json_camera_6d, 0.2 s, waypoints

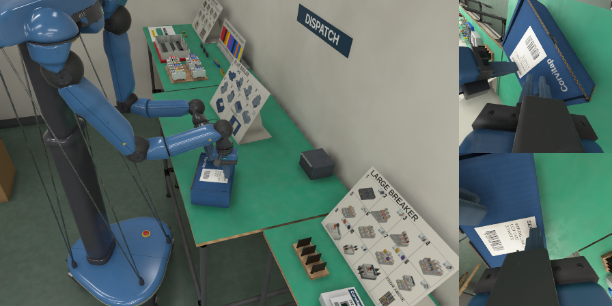R -10 88 1456, 7 78 62, 99 1 -13, 0. L -74 20 1510, 30 95 0, -40 12 91, 13. Base. Camera 1076, 4 -78 -63
{"right": {"position": [-0.010, 0.088, 1.456], "rotation": [0.107, -0.621, 0.776, 0.992, 0.015, -0.125], "gripper": 0.000}, "left": {"position": [-0.074, 0.020, 1.510], "rotation": [-0.864, 0.274, -0.422, -0.403, 0.124, 0.907], "gripper": 0.013}, "base": [0.000, 0.000, 0.000]}

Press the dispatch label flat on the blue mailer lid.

{"right": {"position": [-0.012, 0.090, 1.458], "rotation": [0.115, -0.621, 0.775, 0.991, 0.022, -0.129], "gripper": 0.000}, "left": {"position": [-0.069, 0.031, 1.522], "rotation": [-0.880, 0.272, -0.389, -0.377, 0.095, 0.921], "gripper": 0.013}, "base": [0.000, 0.001, 0.000]}
